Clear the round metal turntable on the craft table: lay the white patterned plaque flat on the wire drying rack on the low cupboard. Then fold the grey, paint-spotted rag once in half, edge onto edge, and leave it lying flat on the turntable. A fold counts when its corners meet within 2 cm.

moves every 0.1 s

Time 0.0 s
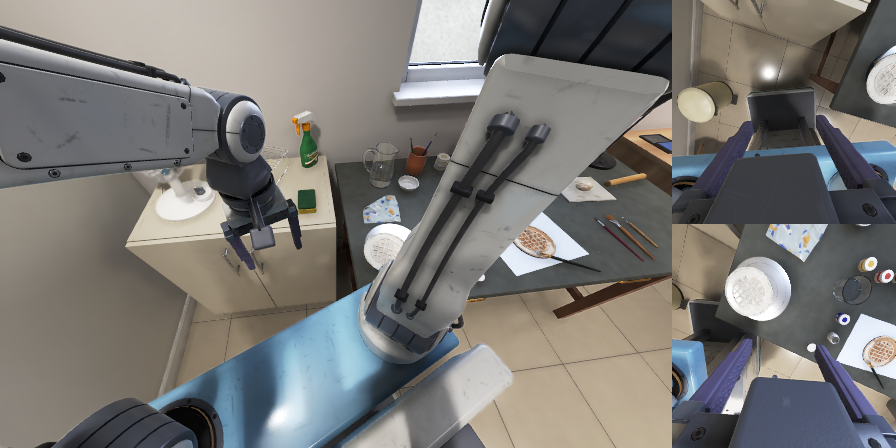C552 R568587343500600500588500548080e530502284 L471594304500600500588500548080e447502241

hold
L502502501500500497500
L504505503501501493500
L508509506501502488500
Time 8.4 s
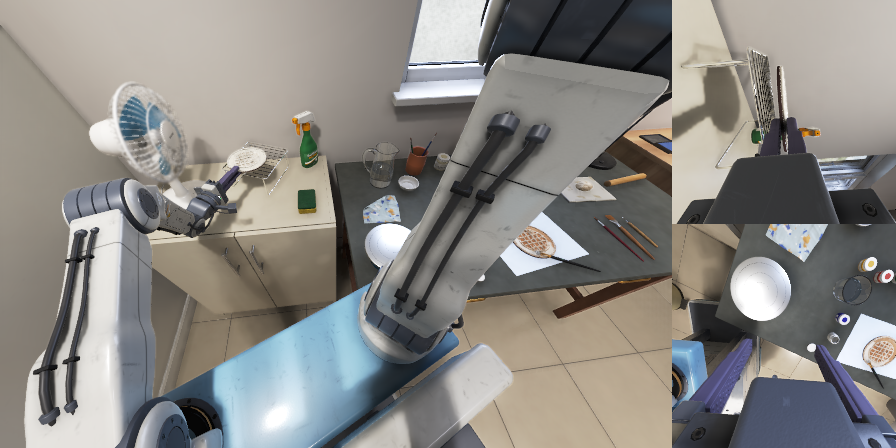C552 R568587343500600500588500548080e530502284 L415627410529500596500400500007e413568308

L502518504
L502521504
L501517503500500500517
L500509501
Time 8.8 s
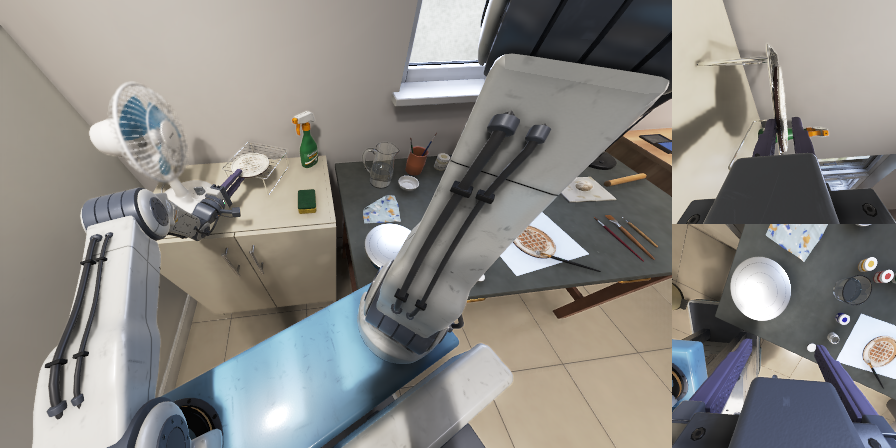C552 R568587343500600500588500548080e530502284 L415633411530500596500400500019e413574310

hold
hold
L500500500
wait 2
L497499491
L495498483
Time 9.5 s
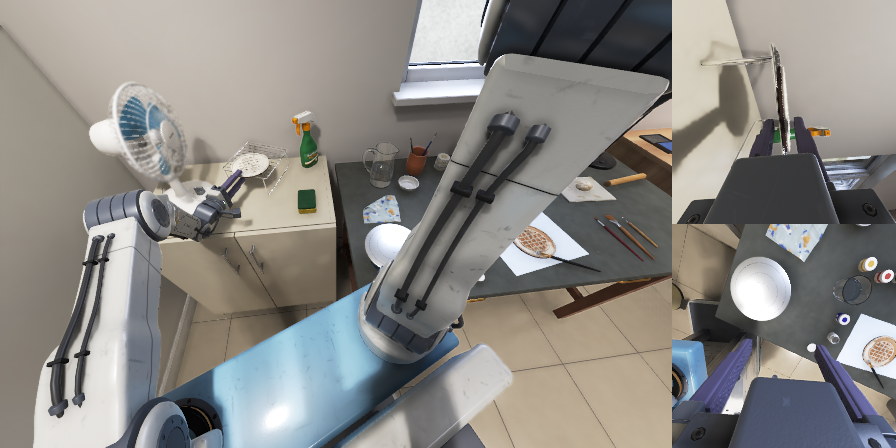C552 R568587343500600500588500548080e530502284 L415634411530500596500400500024e413575310

L495492484
L499486493
L501487504
L503493510
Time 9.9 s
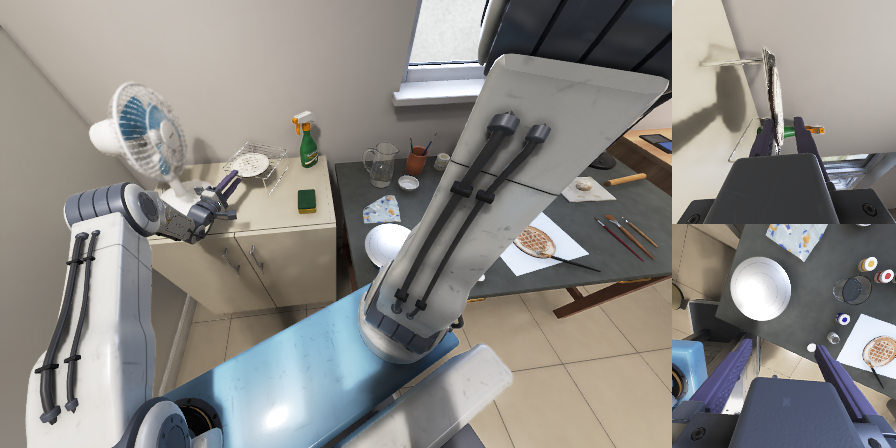C552 R568587343500600500588500548080e530502284 L414631407529500596500400500024e412570308

L504498514
L505499514
L504500510
hold
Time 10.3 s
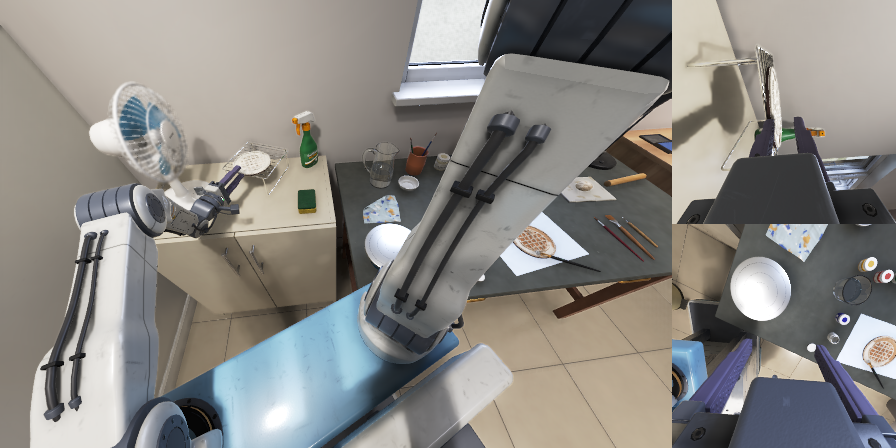C552 R568587343500600500588500548080e530502284 L415630412530500596500400500024e414572309

L500500501
hold
hold
R495507506500500496500 L496495489
R490515513500500491500 L493490479500500500516
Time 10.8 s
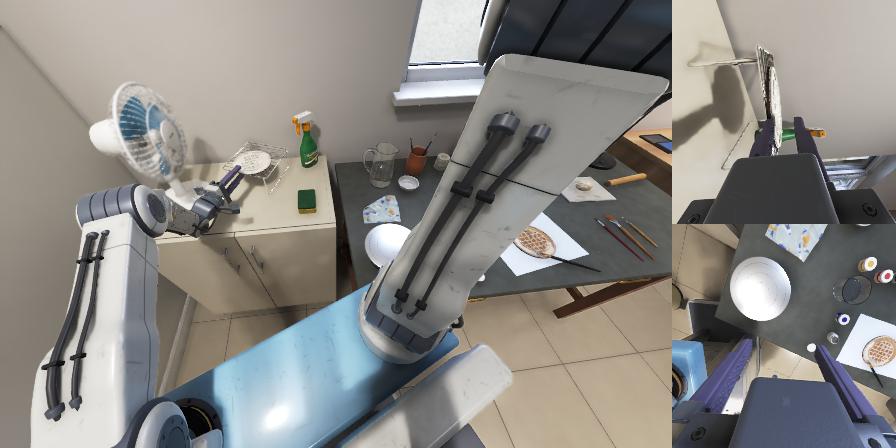C552 R568588343501600500588499548080e530502284 L415630412530500596500400500024e413571309

R484524521501500486500 L491479474
R481530527502500482494 L493468475500500500538
R479534531504500480500 L494458480
R478535533505499480496 L496453485500500500516
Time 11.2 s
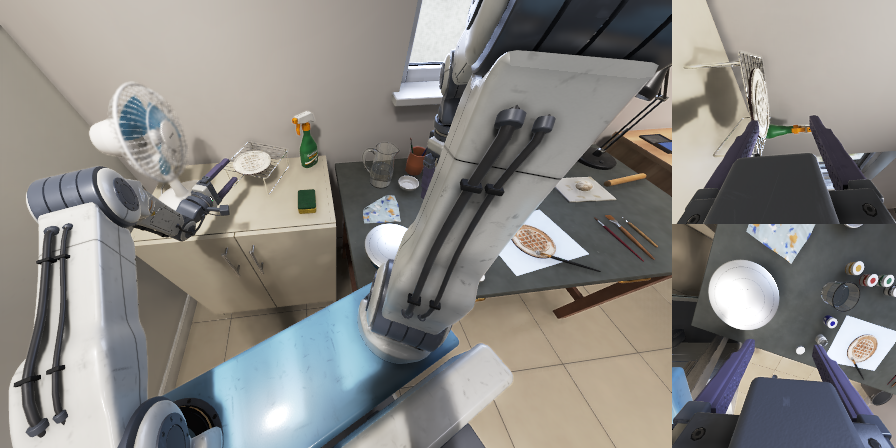C552 R562598352522598501586480547074e529502289 L412620403529500596500400500064e411558305

R477535533506497481500 L497455489
R476535533506496482496 L498461492
R475536532507496483500 L498475495
R475537532507496484496
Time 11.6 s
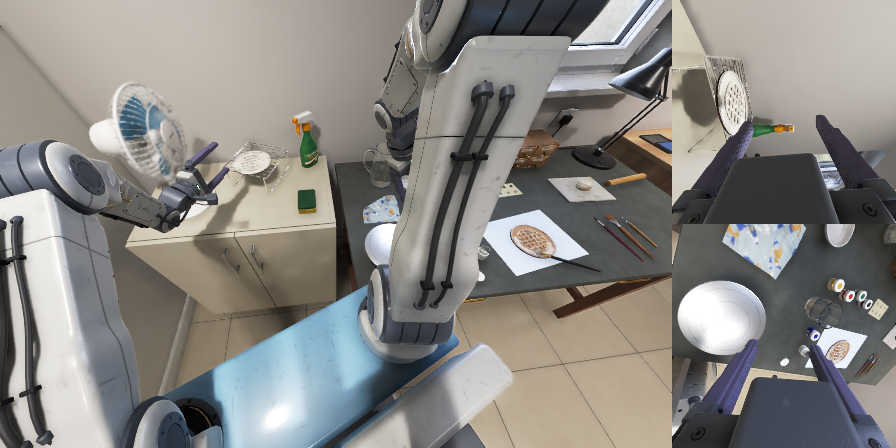C552 R554610364543590509577458549066e526505303 L411605399529500596500400500080e412546300

R475539531508495484500
R475539531508495484495
R475540530510495483500
R476539530512495483496
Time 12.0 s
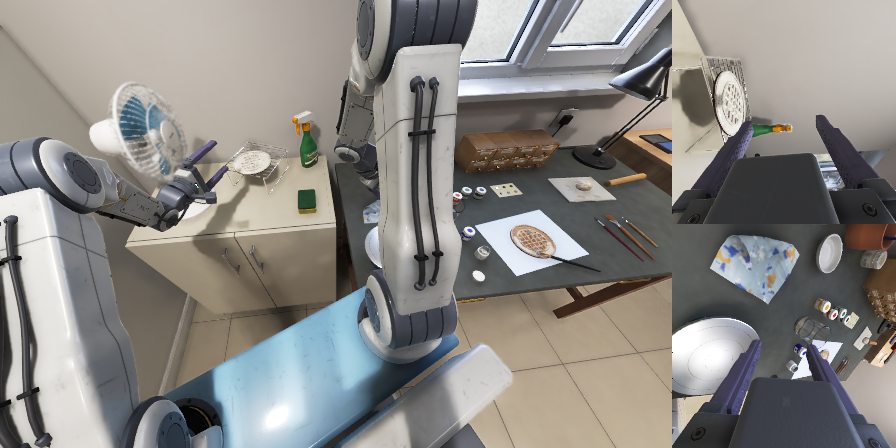C552 R545624375560578519563439548057e516515322 L411605399529500596500400501080e412546299

R477538530514494483500
R478536529516493485496
R478534528517493486500 L500500499
R479533525518493488500
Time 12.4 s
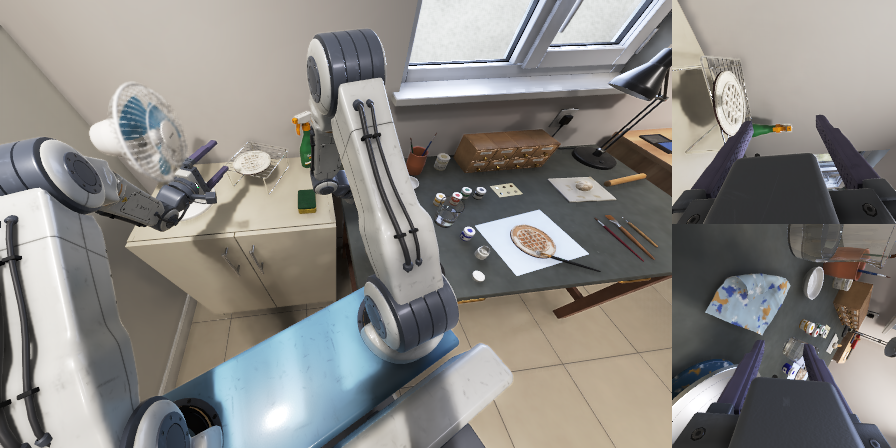C552 R538636384571562534548422542049e501532337 L411605399529500596500400500080e412546299

R480533523518492489500
R482534519517492491500
R487532514513494493500
R493529509509496496500
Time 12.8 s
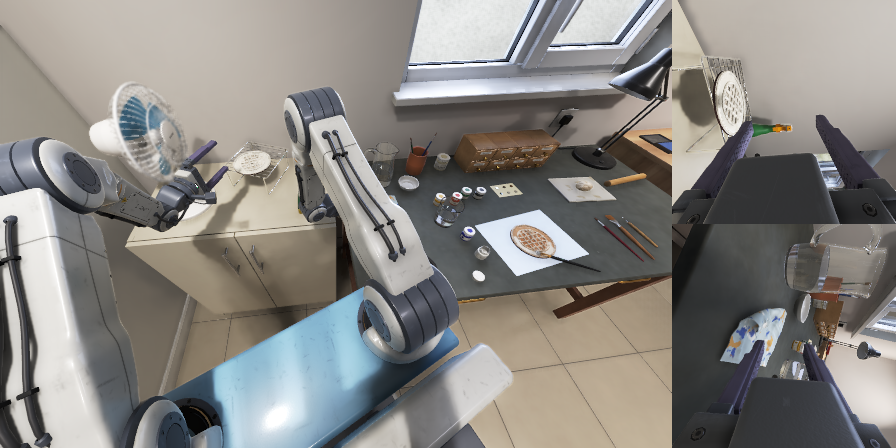C552 R530650392574541553532409526049e490552345 L411605399529500596500400500080e412545299

R498519504505498498500
hold
R500502500 L500499500
hold
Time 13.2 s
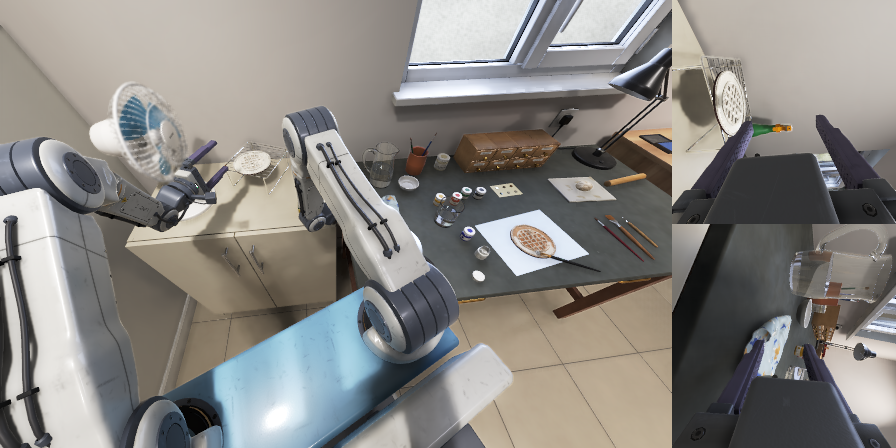C552 R530655393574537556530407523049e488559347 L411605399529500596500400500080e412546299

hold
R506503504
R511506509
R515508512
R515507512
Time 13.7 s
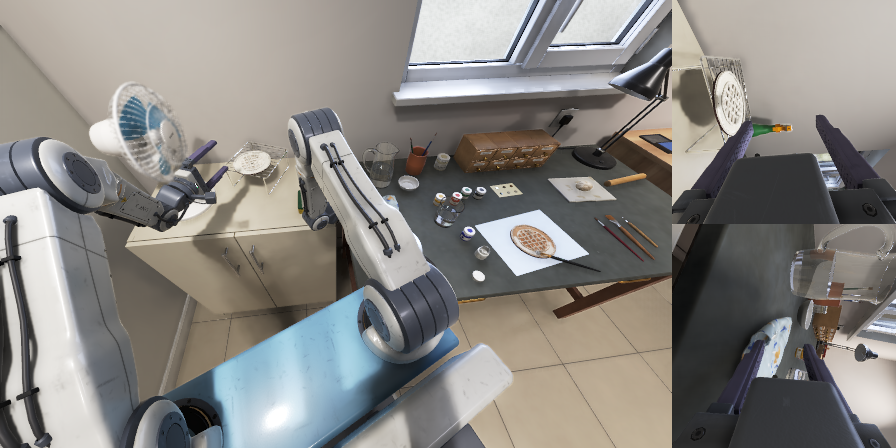C552 R532656395574538556530407523049e491560349 L411605399529500596500400500080e412545299

R514505510 L500500500
R512504509500499500495
R507501506
R504500503500500500476
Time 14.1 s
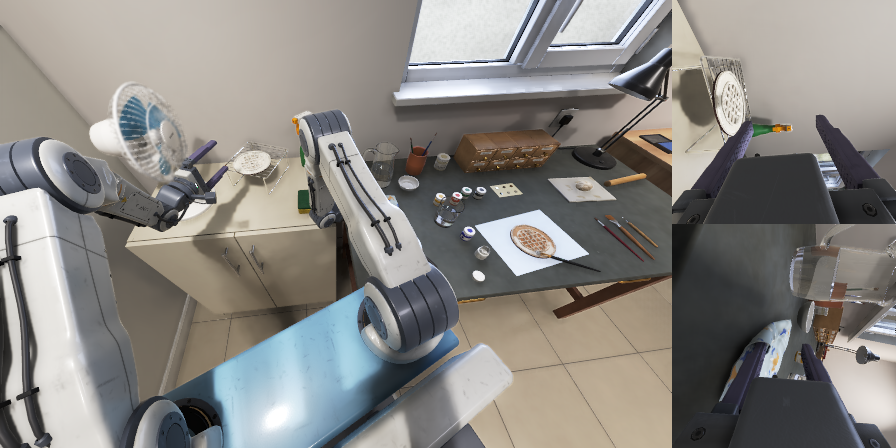C552 R537658399574538556530407523044e495562351 L411605399529500596500400500080e412545299

hold
R500500500500500500479
R500501500
hold
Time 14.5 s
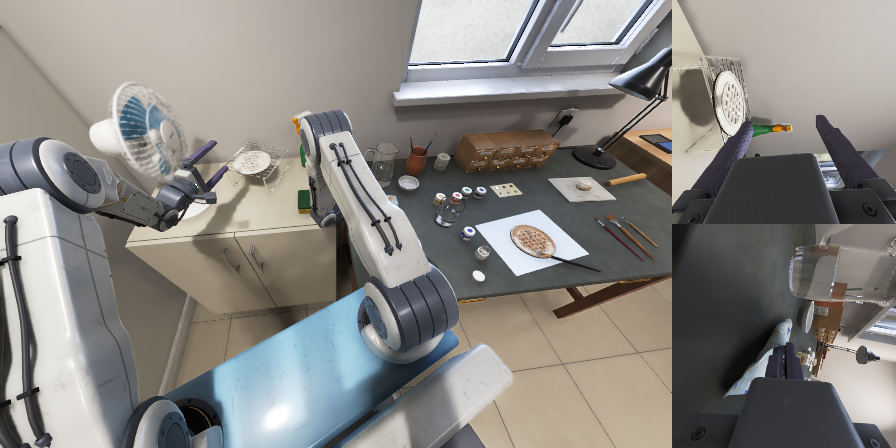C552 R537658399574538556530407523002e495562351 L411605399529500596500400500080e412546299

R500501500
hold
hold
R500498500491496495500
R499497500481492490500
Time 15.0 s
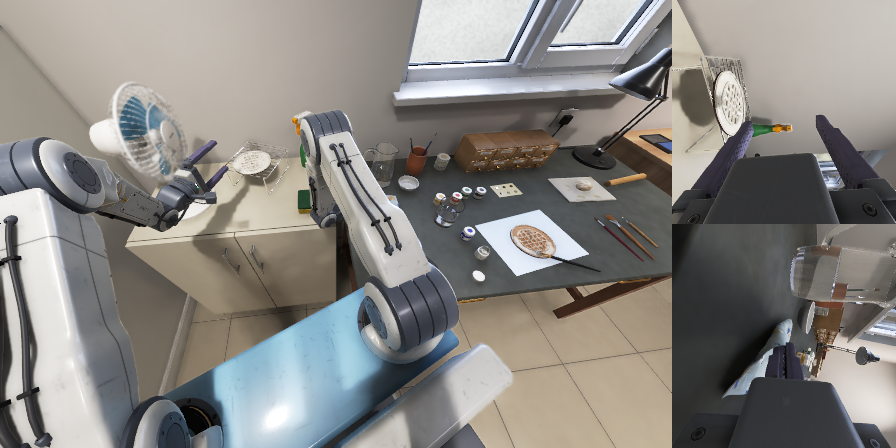C552 R537658399574538556528408526002e495562351 L411605399529500596500400500080e412546299

R499496500473488486500
R499496501469485484500
R498496502466483483500
R497496503464481482500
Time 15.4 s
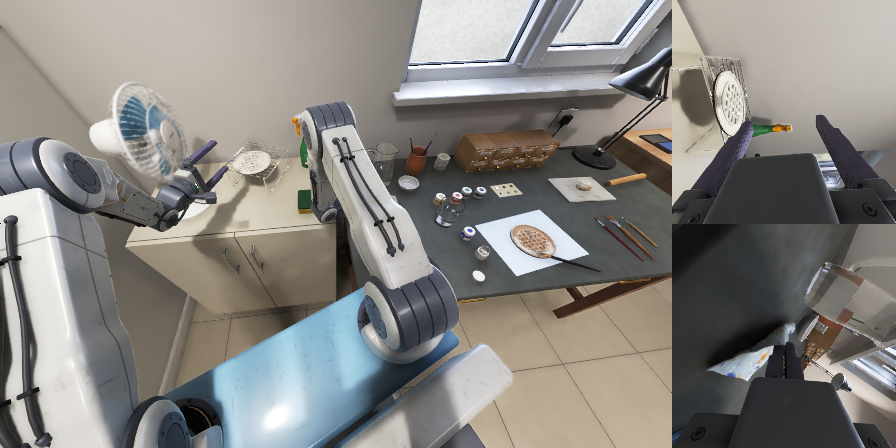C552 R537657400572544554505420560002e497557350 L411605399529500596500400500080e412546299

R496497504462478481500
R496498504460476480500
R495498505459474480500
R493499506458472480500
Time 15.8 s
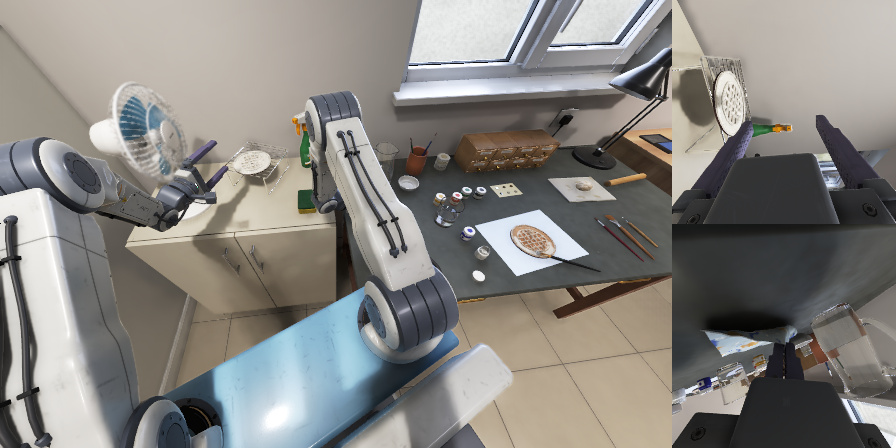C552 R536656401569552550473453584002e499552349 L411605399529500596500400500080e412546299

R492501507458470481500
R492503507458469481500
R492505507458467481500
R493506507458466482500
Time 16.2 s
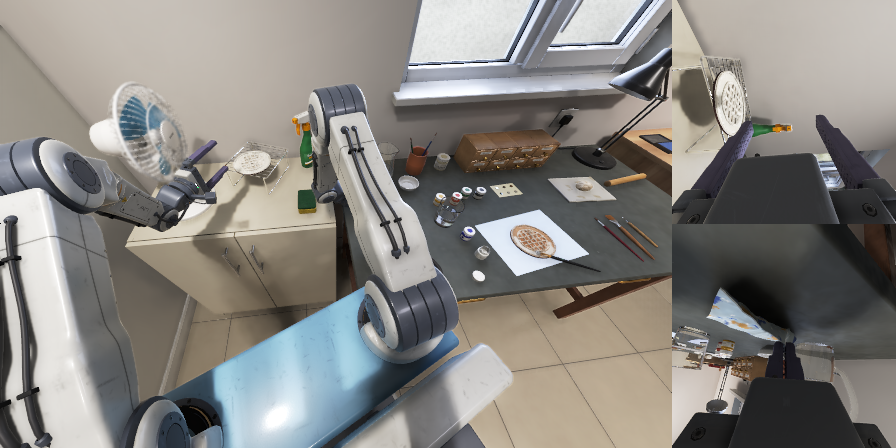C552 R533656403565561546438508578002e501550349 L411605399529500596500400500080e412546299

R493507507460465483500
R493508507461464484500
R493508506463463485500
R494509506464463486500
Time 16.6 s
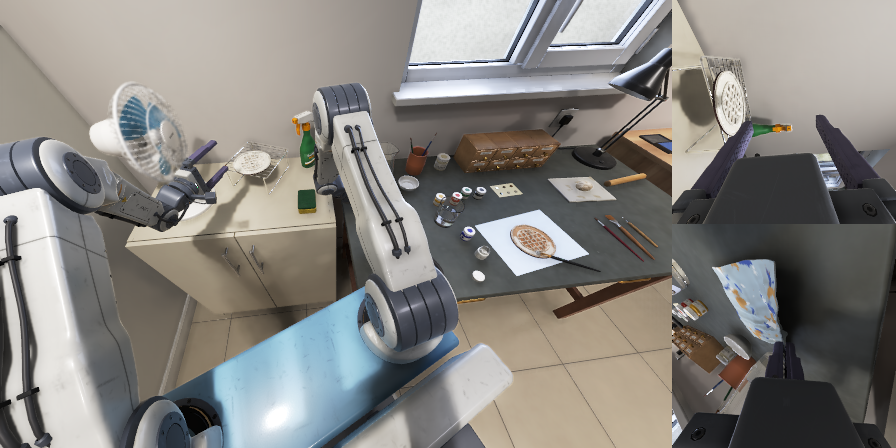C552 R530659406559570540420554524002e503549349 L411605399529500596500400500080e412546299

R495509504466464487500
R496508504468465488500
R497507502471466490500
R498506502474468491500
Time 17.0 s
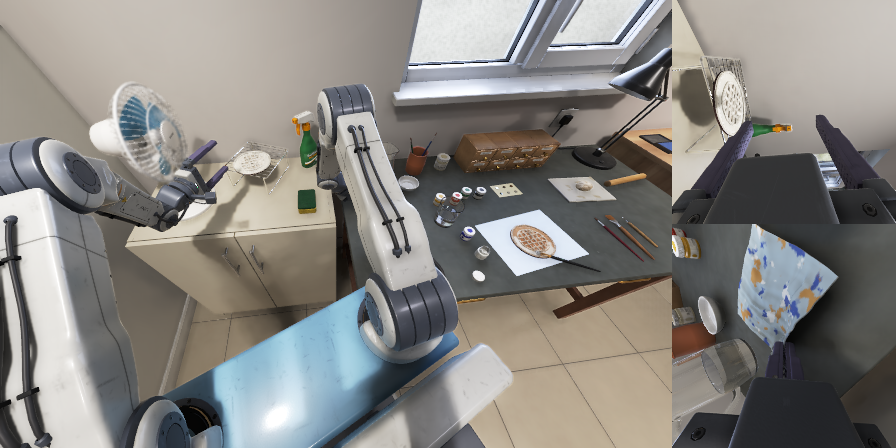C552 R528662408554577535431564467002e505550350 L411605399529500596500400500080e412545299

R499505501477470492500
R499504501480474493500
R500502501486483496500
R500501500493491498500
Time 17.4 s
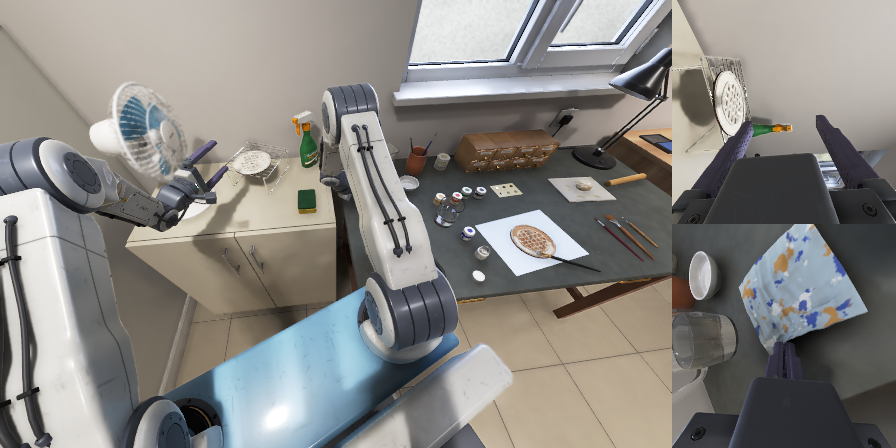C552 R528664408550581532452556433002e506550351 L411605399529500596500400500080e412546299

hold
hold
hold
R500499500500500500510
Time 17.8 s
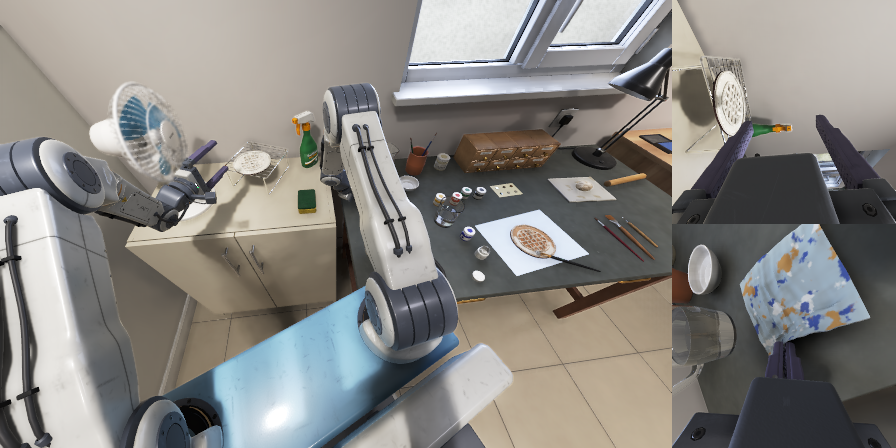C552 R528664408549581532454555430002e507550351 L411605399529500596500400500080e412546299

hold
R500498500500500500509
R498495499
R495491497500501500500
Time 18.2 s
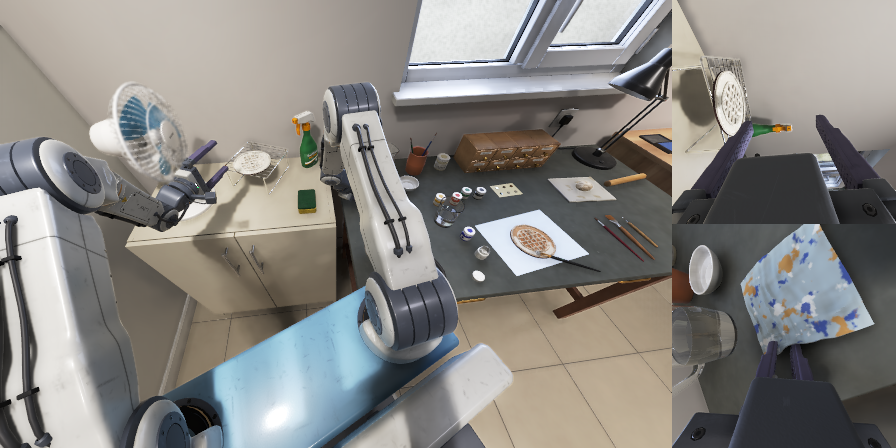C552 R528664408549581532454555430016e507549350 L411605399529500596500400500080e412546299

R492482496501504500500
R491475495503509502500
R495471495506519505500
R501473494509528508500
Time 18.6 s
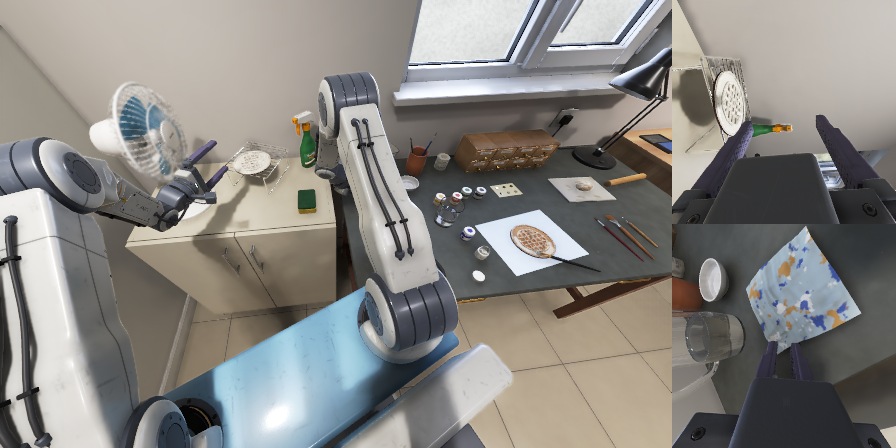C552 R526656406551581529446556438016e505544347 L411605399529500596500400500080e412546299

R506479494510535511500
R509485495510538512503
R510491496510539512500
R509495497509539512500
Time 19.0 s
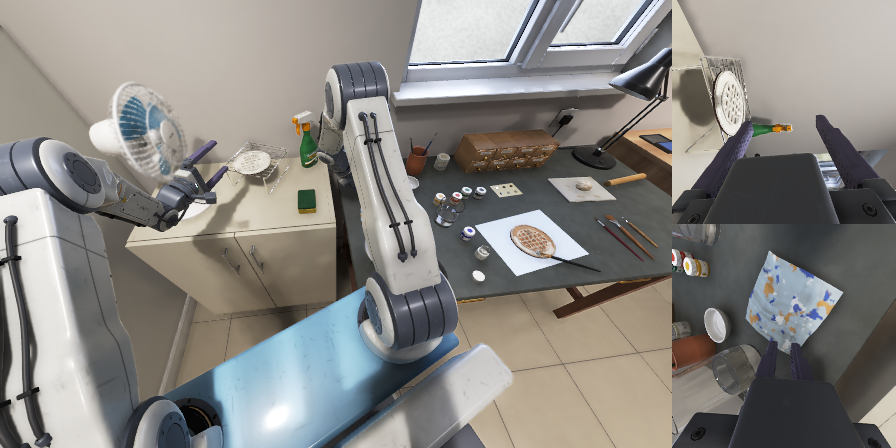C552 R528650404549585517418552476016e509541346 L411605399529500596500400500080e412546299

R509497498509539512500
R509499500509539512504
R509501502509539512500
R508502503508539512503
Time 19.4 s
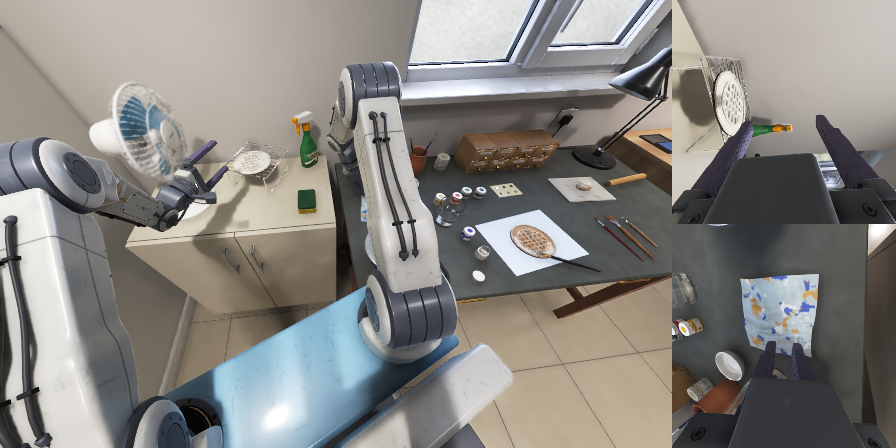C552 R531649404541591505411539524020e514542348 L411605399529500596500400500080e412546299

R508503504508539511500
R509503506507539511503
R513502506508539511500
R515500505508538512500
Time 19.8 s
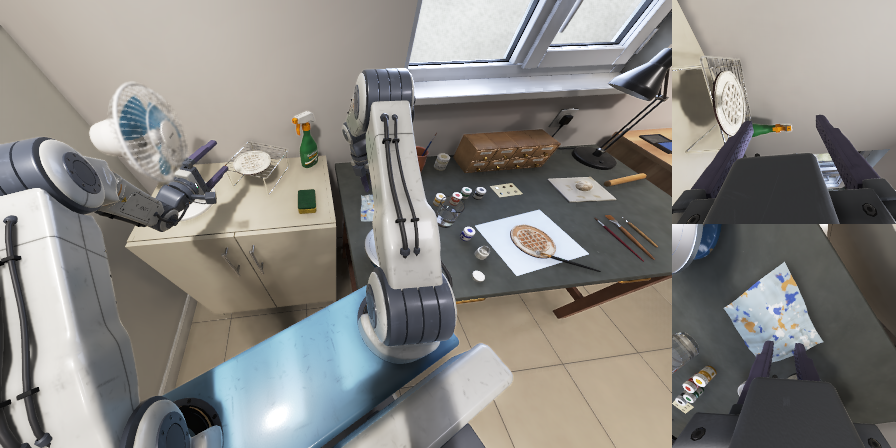C552 R534650406530595497425525562026e521544350 L411605399529500596500400500080e412545299

R516500505508538512500
R514501508508538513500
R513505510507538512500
R513508512506536512500
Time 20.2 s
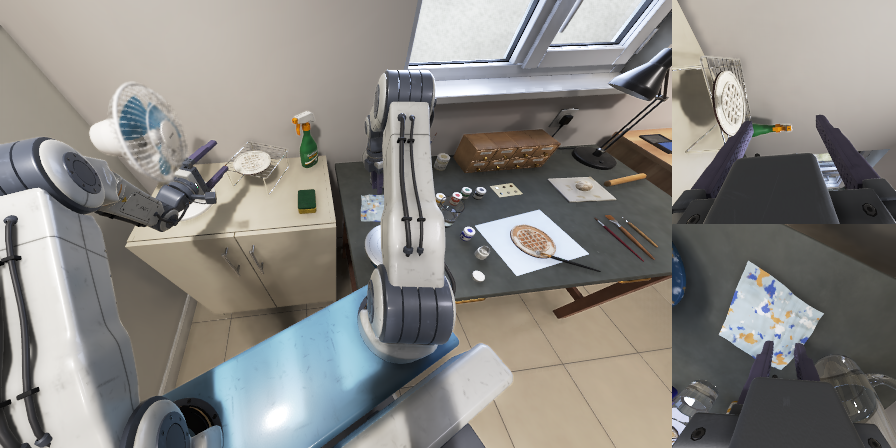C552 R540651408511599497466507594026e530545351 L411605399529500596500400500080e412546299

R511511512505530510500
R509513510504522507500
R505510506502513504500
hold
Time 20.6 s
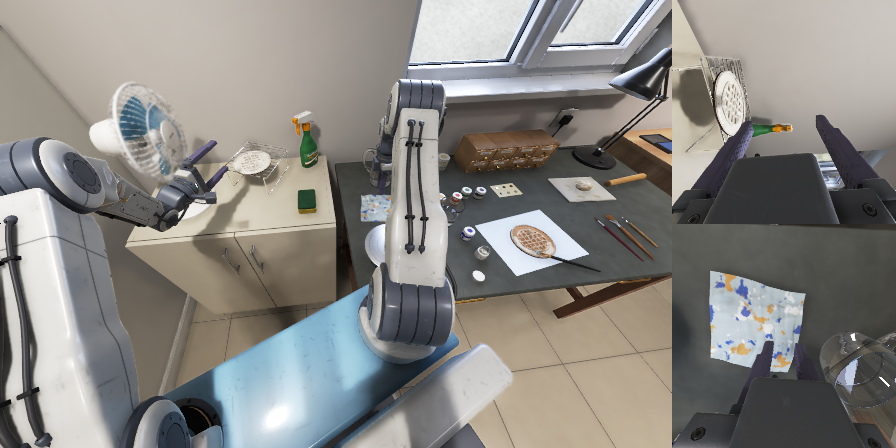C552 R543655412501600500495500600026e535549352 L411605399529500596500400500080e412546299

hold
hold
R499509501500502500500
R499519502500505500500
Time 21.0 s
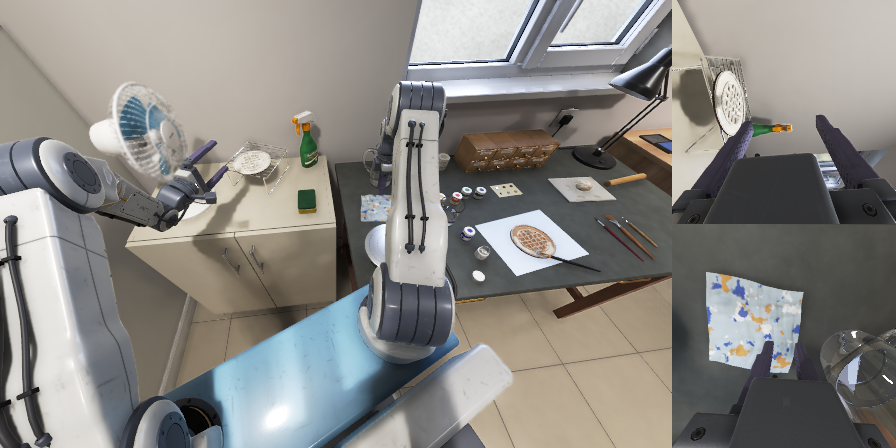C552 R543656412500600500497500600026e536550353 L411605399529500596500400500080e412545299

R499527503500506500500
R500527503500506500500
R500522502500504500500
R500516501
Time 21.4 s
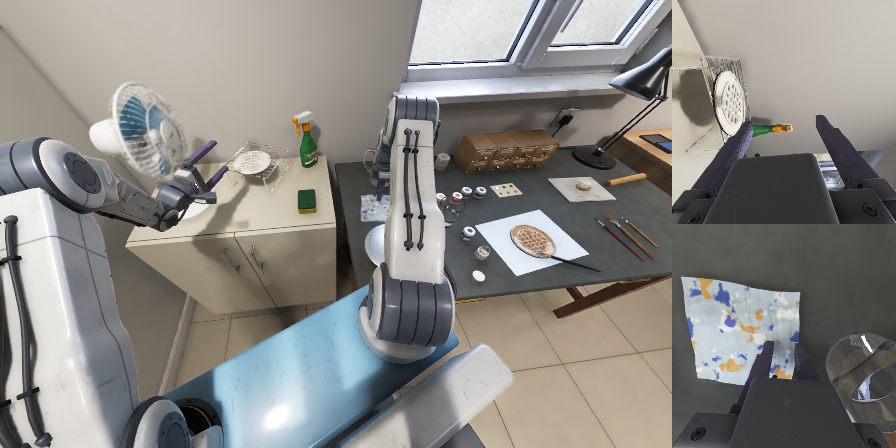C552 R543664413500600500504500600026e536557355 L411605399529500596500400500080e412545299

R500509501501501500500
R500505500501501500493
R500504499500500500500
R500504499500500500490
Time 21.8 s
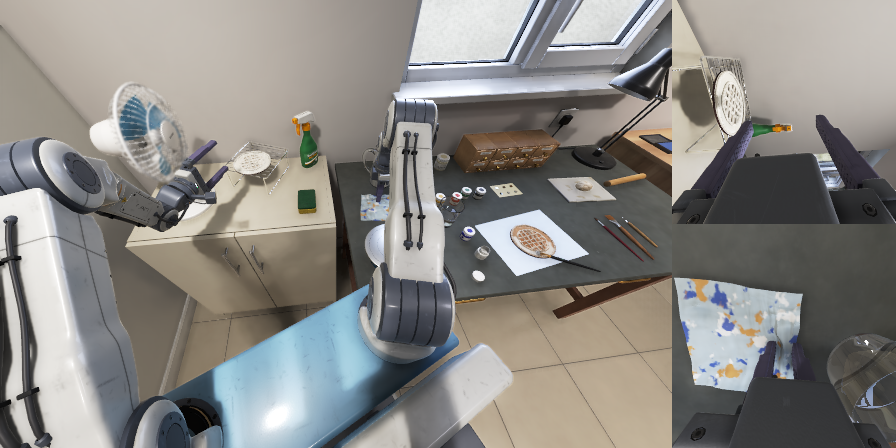C552 R543667414500600501505499600019e536558356 L411605399529500596500400500080e412546299

R500504499499500500490
R499505498
R499504498499500500497
hold
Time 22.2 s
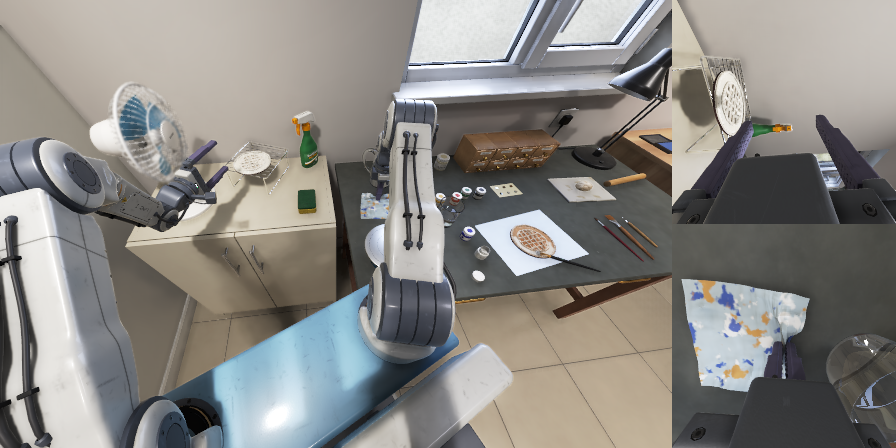C552 R543667414500600501505499600003e536558356 L411605399529500596500400500080e412546299

hold
R500503498
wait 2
R500492493499500500495
R499480488
R500465481500499500500
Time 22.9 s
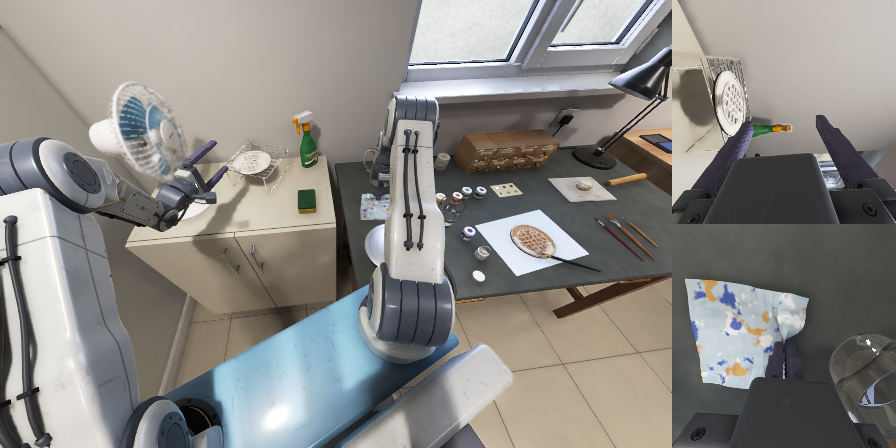C552 R543664412500600500505500600002e536555355 L411605399529500596500400500080e412545299

R501457474
R502453467500498500500
R502452463
R502452462499498500500
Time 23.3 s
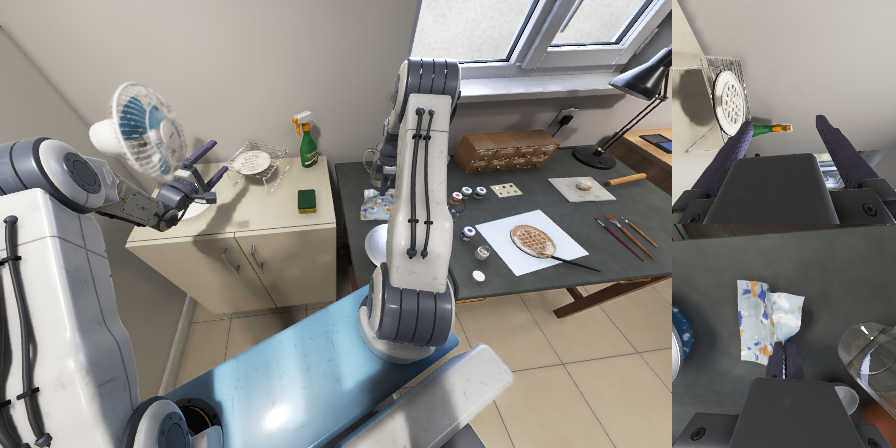C552 R544648402500600501504499600002e536537345 L411605399529500596500400500080e412546299

R502452461499498500500
R502452461499498500500
R502452461499498500500
R502454460499498500500
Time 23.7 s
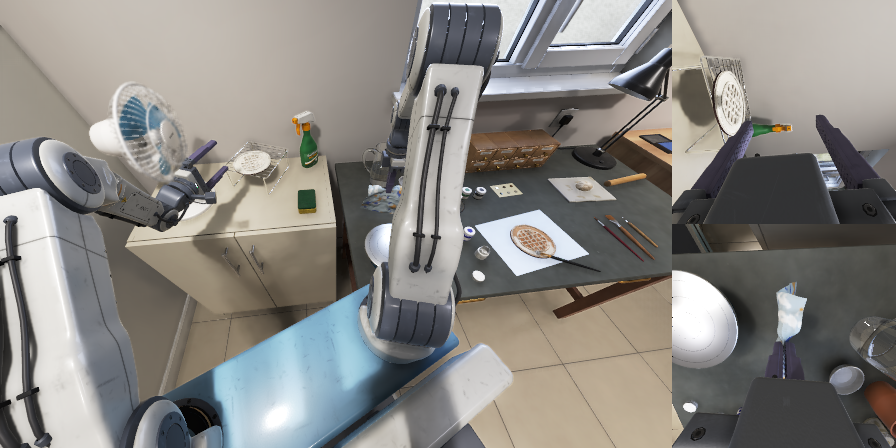C552 R544631388500600500501500600002e535521331 L411605399529500596500400500080e412546299

R502457459
R502469455500498500500
R502482453
R502498452
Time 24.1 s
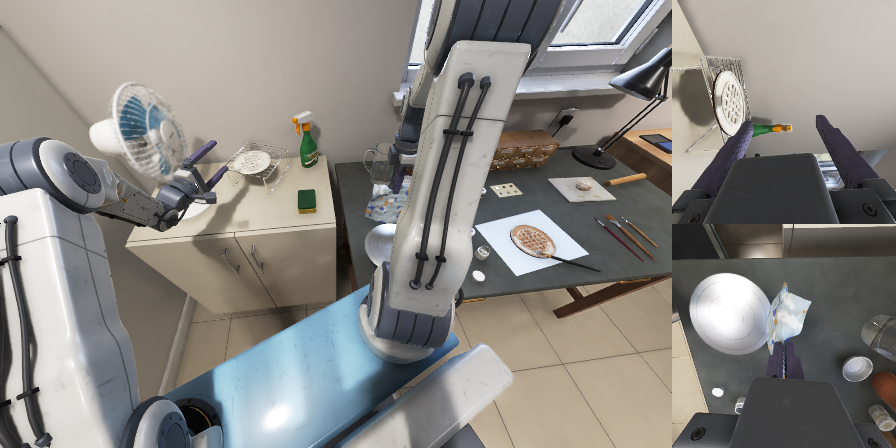C552 R545619372500600501499499600002e534510315 L411605399529500596500400500080e412546299

R501509454
R501516456
R501518457499500500500
R501519458497500500500
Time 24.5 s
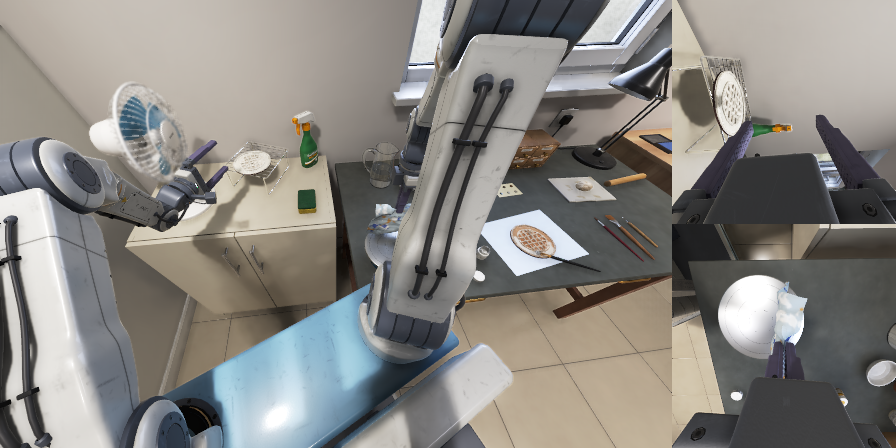C552 R545623356500600501499499600002e533507306 L411605399529500596500400500080e412546299

R500521460495500500500
R500522464492500500500
R500524466489500500500
R501525468487500500500
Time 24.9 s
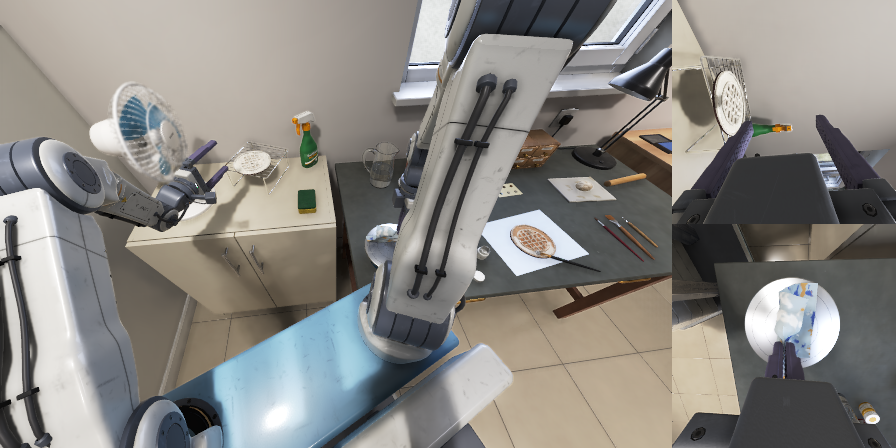C552 R545631343500600492499508600002e534507308 L411605399529500596500400500080e412545299

R501525469486500500500
R500523472486500500500
R500521475488499500500
R500514484492500500500
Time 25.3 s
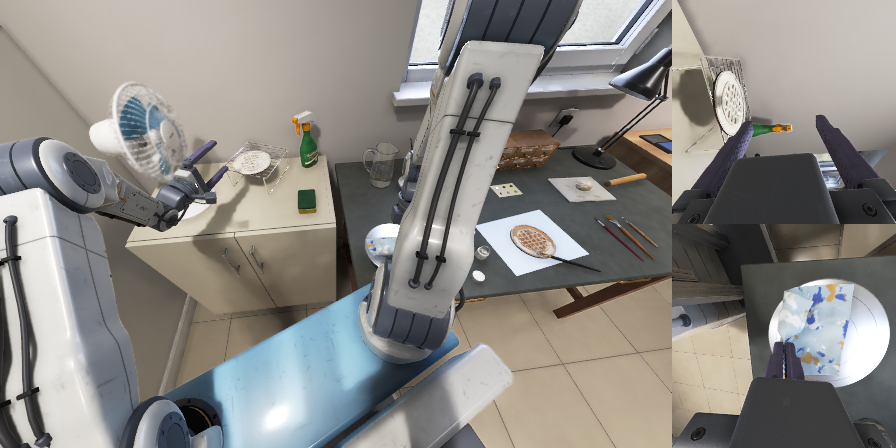C552 R545640332500597476499524597002e537512317 L411605399529500596500400500080e412545299

hold
R500501498
hold
hold
R498497510504498500500
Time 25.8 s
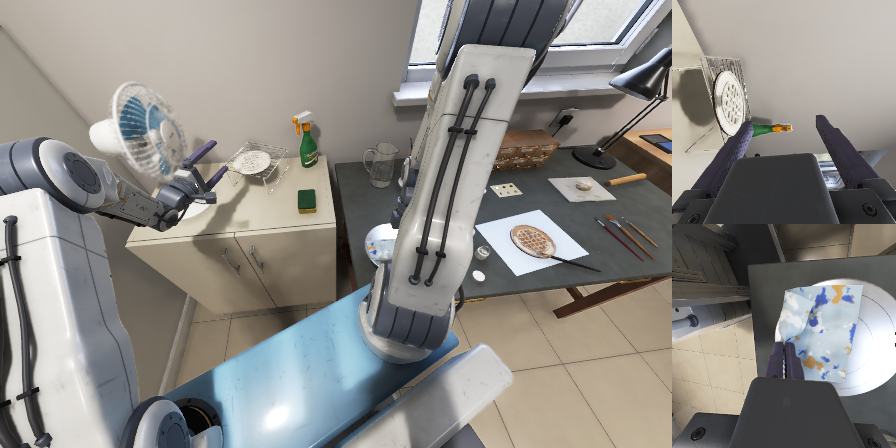C552 R545641331500596473499527596002e538513319 L411605399529500596500400500080e412545299

R496495520508497500500
R494495530512496500500
R494499533514496501500
R494505532515496501500
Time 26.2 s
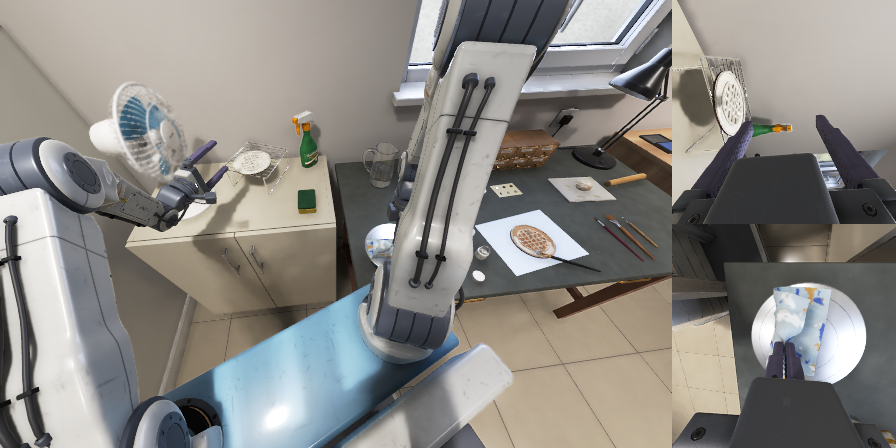C552 R544640341501599487494513599002e536512317 L411605399529500596500400500080e412546299

R494510529514497501500
R495515521511498501500
R496517514507498500500
R498518506504499500500
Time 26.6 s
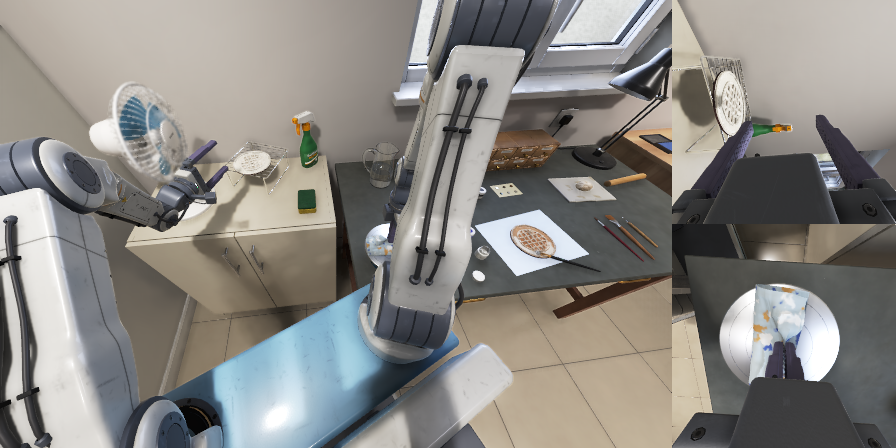C552 R542646348500600499491501600002e536514320 L411605399529500596500400500080e412546299

R499517502
R500512500
hold
hold
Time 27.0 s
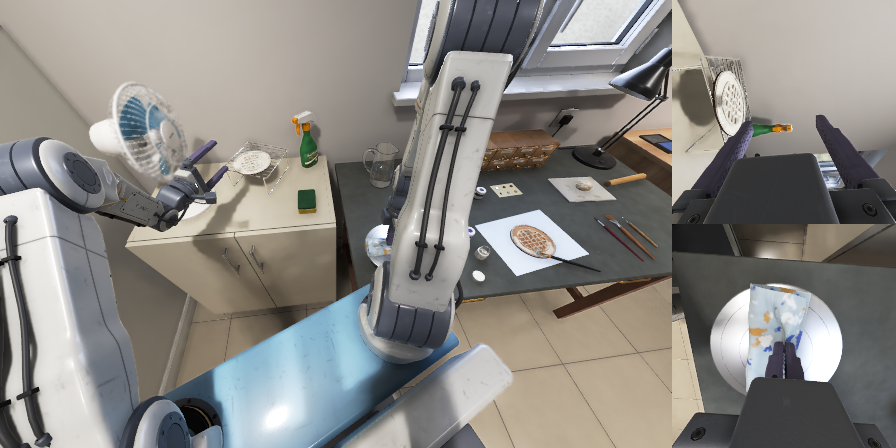C552 R542649348500600500491500600002e536516325 L411605399529500596500400500080e412545299

hold
R500499500500500500510
R500499500500500500515
R500498500
R500498500500500500505
